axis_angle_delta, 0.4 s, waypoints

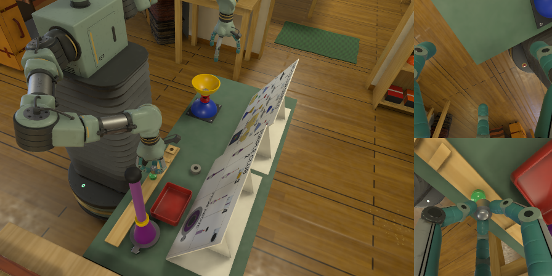R 452 -288 75, 0 0 -100, 29 -96 0, 20, tips 0 -18 146, 16 9 146, -15 8 147. L 454 358 190, 0 0 -100, 0 -100 0, 133, tips 0 75 147, 64 -37 147, -65 -37 146. Base. Camera 810 -808 915, -21 64 -74, 92 38 7

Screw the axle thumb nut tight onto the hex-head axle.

right position: 0.6 16.9 5.7; rotation: 0.00 0.02 1.00 30.3; gripper: 0.5; thumb: 0.0 0.8 -0.3; index: -1.1 -0.7 -0.6; middle: 1.1 -0.6 -0.6
left position: 0.0 0.1 0.0; rotation: -0.99 -0.14 -0.05 0.1; thumb: 0.0 0.0 0.0; index: 0.0 0.0 0.0; middle: 0.0 0.0 0.1
base: 0.0 0.0 0.0
